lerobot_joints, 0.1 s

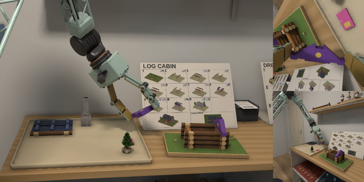R joints 28 32 114 -68 40 71, 605 -531 942, -8 -63 -77, 64 56 -52, 135. Torso joints 18. Base. Camera -664 -278 1355, 95 -17 -25, -17 -98 3
{"j1.pos": 27.9, "j2.pos": 32.2, "j3.pos": 114.3, "j4.pos": -67.9, "j5.pos": 39.8, "j6.pos": 70.6, "grip.pos": 77, "t1.pos": 18.0, "forward.pos": 0.0, "left.pos": 0.0, "turn_left.pos": 0.0}

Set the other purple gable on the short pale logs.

{"j1.pos": 27.9, "j2.pos": 32.3, "j3.pos": 114.3, "j4.pos": -68.4, "j5.pos": 40.1, "j6.pos": 69.1, "grip.pos": 73, "t1.pos": 18.1, "forward.pos": 0.0, "left.pos": -0.1, "turn_left.pos": 0.0}
